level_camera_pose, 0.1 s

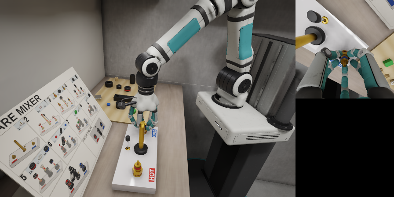R 12 432 564, 0 100 0, 35 0 94, 32, tips 0 -24 147, 23 -8 147, 14 20 147, -14 19 147, -23 -7 147. Base. Camera 501, 3 48 88, 100 -7 0
R503608391500600500535500594032t500500500i500500500m500500500r500500500l500500500 B500500500

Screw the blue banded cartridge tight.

R503608391500600500490500599032m500501500r500499500
